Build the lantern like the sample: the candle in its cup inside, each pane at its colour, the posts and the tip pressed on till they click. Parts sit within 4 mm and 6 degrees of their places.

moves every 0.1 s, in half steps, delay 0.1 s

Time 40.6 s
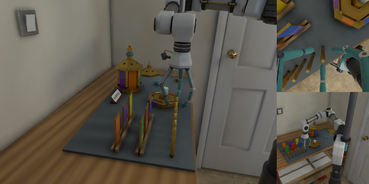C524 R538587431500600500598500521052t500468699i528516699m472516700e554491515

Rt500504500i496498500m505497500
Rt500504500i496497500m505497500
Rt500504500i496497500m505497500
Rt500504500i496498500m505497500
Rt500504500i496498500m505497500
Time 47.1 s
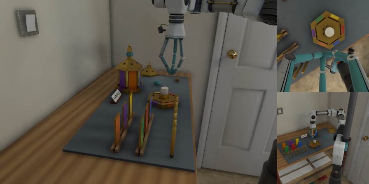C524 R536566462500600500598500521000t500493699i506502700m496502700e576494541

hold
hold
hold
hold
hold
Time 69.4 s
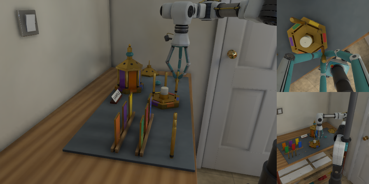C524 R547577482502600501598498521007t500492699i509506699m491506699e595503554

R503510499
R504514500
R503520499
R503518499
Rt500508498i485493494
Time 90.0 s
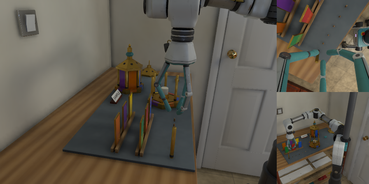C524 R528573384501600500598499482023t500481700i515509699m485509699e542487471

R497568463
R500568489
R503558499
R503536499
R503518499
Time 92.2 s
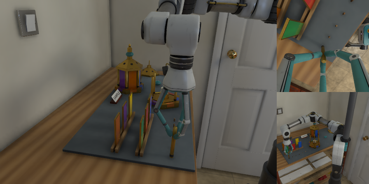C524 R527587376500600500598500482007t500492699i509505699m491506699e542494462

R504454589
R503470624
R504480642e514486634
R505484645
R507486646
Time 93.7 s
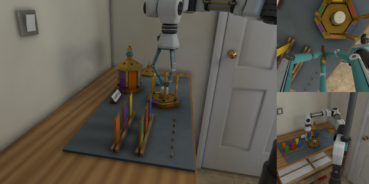C524 R528574451500600499598500482007t500492699i509505699m491506699e567493532

R505518537
hold
R503502503
hold
hold
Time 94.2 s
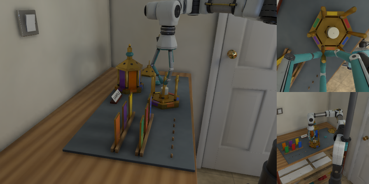C524 R529577461500600499598500482007t500492699i509505699m491506699e573496538

hold
R501498498499500497500
R499500497498500495500
R499502497
R499506497
R503508499
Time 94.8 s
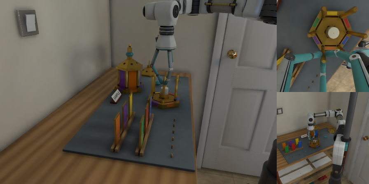C524 R528577461502600499598498482007t500492699i509505699m491506699e572496538

R503512499
R504516500
R503518499e503498499
R503514499t500509497
R503506499500500500500
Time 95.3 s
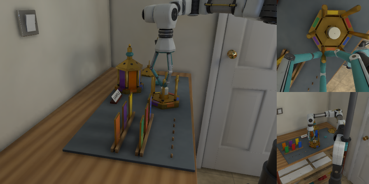C524 R528580461503600499598497482007t500492699i509505699m491506699e572496537

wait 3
Rt500505498i493496497m508496497
R503498499t500500501i500500501m500500501
R503496499t500499500i501500500m499500500
Rt500498500i501501500m499501500
R503494499t500498499i501501499m498501499
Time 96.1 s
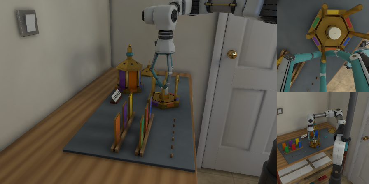C524 R528581461503600499598497482010t500490699i511506700m489506700e572496537

R503488499t500498500i502501500
R505460498501500503500t500495500i503502500m497502500
R508436497502500505500m498501500
R508440497504500506500
R508462497
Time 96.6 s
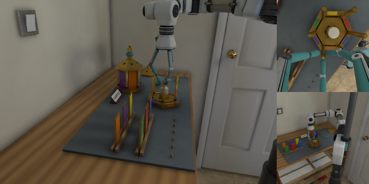C524 R528575461501600499598499482019t500484699i514508700m486508699e572495538

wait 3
R503496499
hold
hold
Rt500514499i486492497m513492497
hold
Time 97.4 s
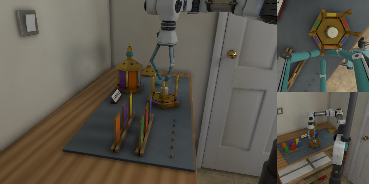C524 R529572461500600500598500482019t500484699i514508700m486508699e572494538

Ri490494497
Rt500504499i495497498
Rm505497498
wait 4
R503504499
R503510499
R503524499
R503532499
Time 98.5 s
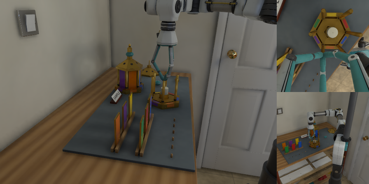C524 R529573461500600500598500482000t500495699i505503698m495503698e572494538

R504532500500500500500t500507497i492495497m508495497
Rt500511496i488493495m512493495
Rt500514495i483491494m515491494
Rt500517494i478489492m519489493
Rt500521494i478489493m521488493
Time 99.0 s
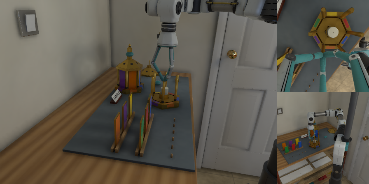C524 R529574461499600500598501482000t500495698i506503697m495503697e572495538

Rt500523493
R502516501
R503494499
R522480505
R556476517
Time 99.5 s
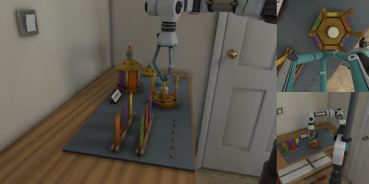C524 R528573461499600500598501482000t500497700i505504699m496504699e572495538

R584480527t500502498i496497497m504497497
R593488531
R575502523
R545514512
R523528504
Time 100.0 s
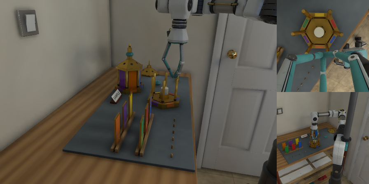C524 R541571465499600500598501482000t500495699i505504698m495504698e581497545

R509538500
R504536500
Rt500506498i491494497m508494497
Rt500509497i487491496m512492495
Rt500513496i482489495m515490493
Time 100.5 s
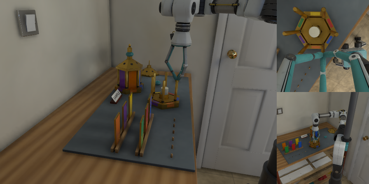C524 R544574466499600500598501482000t500495698i506503697m495503697e582498546

Rt500516495i480489494m519487491
Rt500519494i479489494m523485489
R502526501t500523492i478489493m524485488
R502504501
R502484505
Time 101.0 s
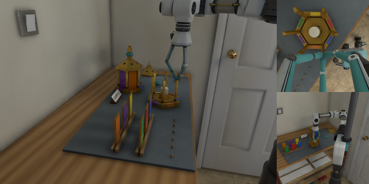C524 R544574466499600500598501482000t500495699i505503698m496503698e582498546

R509478535
R517476569t500502498i495497497m504497498e574524546
R522482587i496496496e592536554
R523494585m504497498e591538547
R517508556t500504499
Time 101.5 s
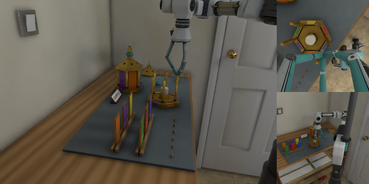C524 R546571476500600500598500482000t500494699i505503698m495503698e590500551

R507520527i495497498
R505534509
R502540501
R503532499t500505498i494497498m505497498
Rt500508497i489494497m510494497
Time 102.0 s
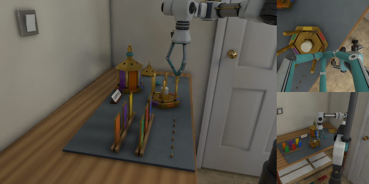C524 R547574481499600500598501482000t500495699i505503697m495503697e597503554

Rt500512496i484492496m514493496
Rt500516495i480491495m518491495
Rt500520495i480492496m521490494
Rt500523493i479492495m522490492
R501518503t500525491i477491493m525489490
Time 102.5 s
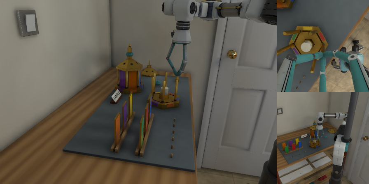C524 R547574481499600500598501482000t500495700i505503698m495503698e597503555

R504494502
R489480515
R463478534t500502498i494495496m504496497
R441480553i496494495
R435490556i496495496
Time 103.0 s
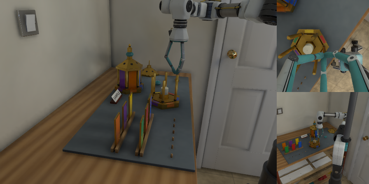C524 R543571485500600500598500482000t500496699i505504699m495504699e598503555

R448502547t500503498
R470514528m505497498
R488526512
R499536502
R503534499e506508501
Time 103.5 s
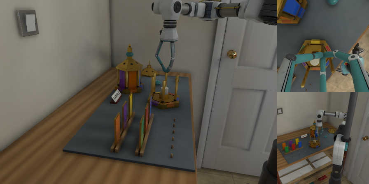C524 R535573492500600500598500482000t500495698i505503698m495503698e598503555

R504532500t500506499m508494497e505508502
Rt500509499i490494496m512491495e507510503
Rt500512499i486491495m516488494
Rt500514499i481488493m519485493
Rt500516498i478485490m520483491
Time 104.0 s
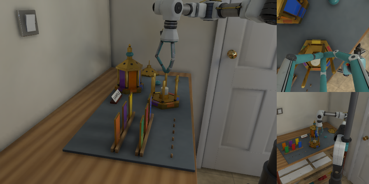C524 R535574492498600500598502482000t500496698i505504698m495504698e598504555

R504528500t500518496m522481489
R504508500
R499486497t500503496i494495496m504496497
R470480489t500504494
R436478476t500504493i495497497
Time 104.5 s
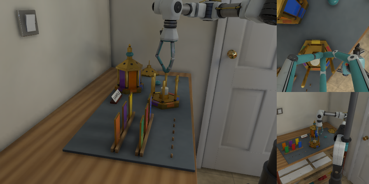C524 R534573492500600500598500482000t500495699i505503698m495503699e598504555

R421484467t500505498i495497498
R423494467t500504500
R447508476t500504501
R474520489
R494532495
